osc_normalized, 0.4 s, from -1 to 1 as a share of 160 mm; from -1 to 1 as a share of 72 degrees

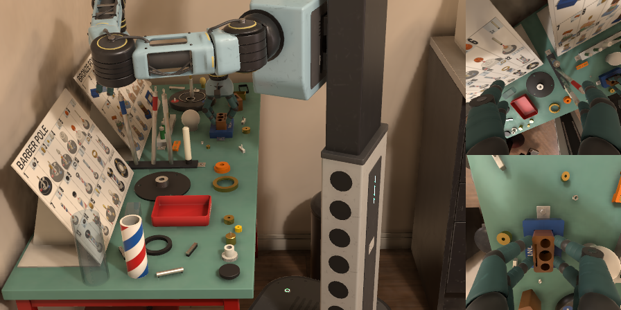R 373 -172 48, 0 0 -100, 91 42 0, 26, tips 19 -21 130, 19 21 131, -19 21 131, -19 -21 131. L 472 161 282, 0 0 -100, -10 -100 0, 112, tips 19 66 131, 19 -66 131, -19 -66 131, -19 66 131. Base. Camera -556 1457 906, 43 -77 -47, -89 -46 -5

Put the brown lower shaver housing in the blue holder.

[0.001, -0.001, -0.088, 0.000, 0.000, 0.000, 0.80, 0.000, 0.000, 0.000, 0.000, 0.000, 0.000, 0.000, 0.000, 0.000, 0.000, 0.000, 0.000, 0.000, 0.000, 0.000, 0.000, 0.000, 0.000, -1.00, 0.000, 0.000, 0.000, 0.000, 0.000, 0.000, 0.000, 0.000, 0.000, 0.000, 0.000, 0.000, 0.000, 0.000, 0.000]
